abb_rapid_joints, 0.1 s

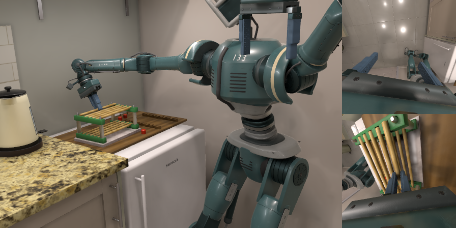R joints 70 76 -65 51 -78 112 -44, 367 -582 135, -18 43 -88, 33 -82 -47, 10. L joints -8 139 20 77 137 -105 6, 389 412 454, 0 0 -100, 0 -100 0, 110. Torso joints 413. Base. Camera 960 920 535, -53 -81 -27, -83 56 -4
T_ROB_R: MoveAbsJ [70.0,75.7,-64.8,51.5,-77.6,111.6,-43.5], vmax, fine, tool0;
T_ROB_R: g_MoveTo 10.5;
T_ROB_L: MoveAbsJ [-8.2,138.7,20.1,76.9,136.7,-104.8,6.1], vmax, fine, tool0;
T_ROB_L: g_MoveTo 110.0;
Set_torso [413.5];
Set_base [0.0,0.0,0.0];

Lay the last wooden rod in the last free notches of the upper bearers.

T_ROB_R: MoveAbsJ [69.2,75.6,-64.9,51.3,-77.3,110.9,-43.8], vmax, fine, tool0;
T_ROB_R: g_MoveTo 7.7;
Set_base [0.0,0.1,0.0];
